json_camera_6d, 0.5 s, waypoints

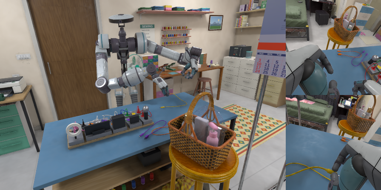R 194 7 1325, 32 86 39, 25 33 -91, 0, tips 24 44 133, 27 69 136, 9 55 81. L 327 -141 1270, -63 75 20, -36 -51 78, 9, tips 24 -37 133, 26 -79 135, 9 -54 93. Base. Camera 576, -4 -94 -35
{"right": {"position": [0.194, 0.007, 1.325], "rotation": [0.915, -0.389, 0.110, 0.248, 0.325, -0.912], "gripper": 0.000, "thumb": [0.024, 0.044, 0.133], "index": [0.027, 0.069, 0.136], "middle": [0.009, 0.055, 0.081]}, "left": {"position": [0.327, -0.141, 1.270], "rotation": [-0.687, -0.418, -0.594, -0.365, -0.508, 0.780], "gripper": 0.009, "thumb": [0.024, -0.037, 0.133], "index": [0.026, -0.079, 0.135], "middle": [0.009, -0.054, 0.093]}, "base": [0.000, 0.000, 0.000]}

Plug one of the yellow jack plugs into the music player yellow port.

{"right": {"position": [0.260, -0.070, 1.283], "rotation": [0.650, -0.739, -0.179, 0.345, 0.497, -0.796], "gripper": 0.001, "thumb": [0.025, 0.050, 0.131], "index": [0.028, 0.063, 0.133], "middle": [0.009, 0.055, 0.079]}, "left": {"position": [0.304, -0.118, 1.274], "rotation": [-0.687, -0.420, -0.593, -0.364, -0.507, 0.781], "gripper": 0.009, "thumb": [0.024, -0.037, 0.133], "index": [0.026, -0.080, 0.136], "middle": [0.009, -0.054, 0.092]}, "base": [0.000, 0.000, 0.000]}
